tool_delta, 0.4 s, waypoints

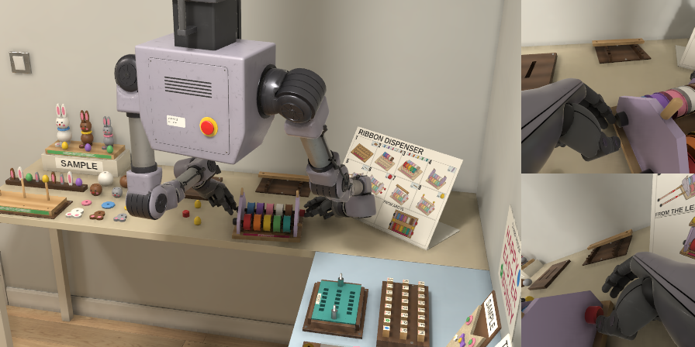R 159 1005 1989, -89 44 12, 16 5 99, 35, tips 11 22 124, 23 72 125, 5 73 125, -11 40 66, -27 38 59. L -98 1001 1987, 54 81 -22, -15 -17 -98, 19, tips 15 -29 124, 22 -63 124, 5 -64 125, -11 -40 66, -27 -38 59. Base. Camera 1849, 0 40 92, 100 0 0

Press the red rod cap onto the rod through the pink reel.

R503501507499501500495t511505501i500500500m500500501r500500500l499500500 L505502504500501499502t500500500i500496502m500501500r500499499l500500500
